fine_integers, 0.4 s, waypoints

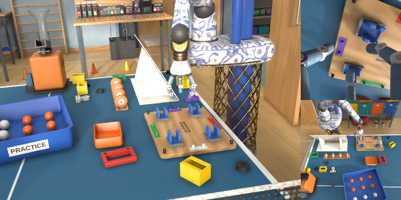R 316 475 100, -1 0 -100, 20 98 0, 64, tips 0 -42 147, 34 19 147, -34 19 147. Base. Camera 620 1656 566, -13 -92 -37, -99 16 -5
31637,47537,10031,-3090,-31194,-50,6401,0,-4214,14670,3385,1942,14704,-3398,1883,14682,0,0,0

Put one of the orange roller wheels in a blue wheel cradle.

40142,41925,10912,-11112,-29406,60,6210,0,-3848,14669,3403,1978,14708,-3419,1899,14686,-2,17,1
